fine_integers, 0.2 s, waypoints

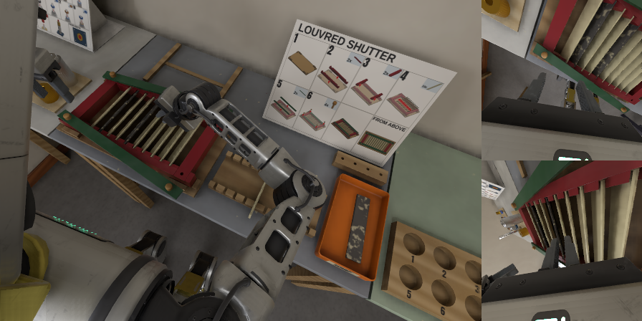R 446 99 955, 7 70 -71, -7 -71 -70, 13. L 354 322 1043, 0 0 -100, 16 -99 0, 60. Base. Camera 127 -220 1486, 45 11 -89, 34 -94 6
44586,9883,95506,-23584,1189,-468,1276,35385,32216,104263,31292,2548,25,5978,0,0,0

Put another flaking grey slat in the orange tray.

45117,15167,95561,-23548,1206,-519,1276,35382,32212,104266,31284,2547,24,5978,-20,-7,-2
